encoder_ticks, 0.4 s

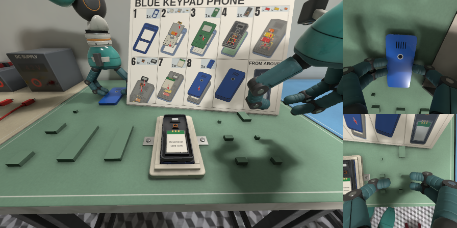R joints 103 59 -93 128 -109 65 -11, 418 -95 77, 31 12 -94, 30 -95 -2, 36, tips 0 -27 130, 12 26 131, -12 26 131. L joints 96 69 -103 90 -79 63 -37, 504 322 7, -1 0 -100, 29 -96 0, 46, tips 0 32 130, 12 -31 131, -12 -31 131. Torso joints 470. Base. Head 17 34. Camera 192 25 188, 79 24 -56, 29 -96 0
3219,2723,995,3500,809,2788,1918,36,0,-27,130,12,26,131,-12,26,131,3144,2835,876,3069,1154,2765,1631,46,0,32,130,12,-31,131,-12,-31,131,470,0,0,2048,2238,2439

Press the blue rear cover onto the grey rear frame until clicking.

3220,2723,995,3500,809,2788,1919,36,0,-27,129,12,26,131,-12,26,131,3171,2870,885,3096,1154,2791,1631,31,0,27,128,12,-28,130,-12,-28,130,470,0,0,2048,2237,2439
